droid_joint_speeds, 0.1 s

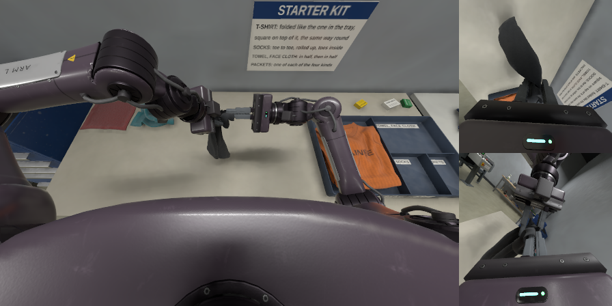R joints 17 26 -12 104 -72 25 161, 439 -2 349, -3 100 3, 63 -1 77, 2. L joints 94 46 -83 133 -70 -18 85, 433 34 334, 45 -38 -81, 89 9 45, 26. Torso joints 843. Base. Head 0 63. Camera 119 0 713, 45 0 -89, 0 -100 0

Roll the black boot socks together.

[-0.21, 0.04, -0.07, -0.06, 0.04, 0.04, -0.27, 1.00, -0.26, 0.04, -0.16, 0.09, 0.17, -0.35, -0.11, 0.77, 0.000, 0.000, 0.000, 0.00, 0.00, 0.00]
